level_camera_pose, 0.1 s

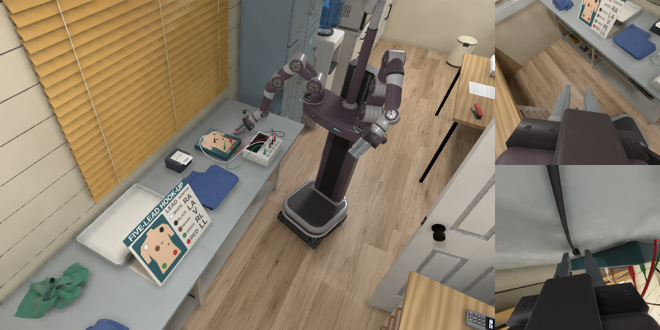R -12 1450 1783, -75 63 -19, 25 0 -97, 28. L 517 998 1098, -64 69 -35, -25 24 94, 28. Base. Camera 2253, 3 70 71, 100 -4 0
R497863696425563481525500403028 L629749525436569465475524594028 B500500500

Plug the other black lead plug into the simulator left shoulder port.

R497864696
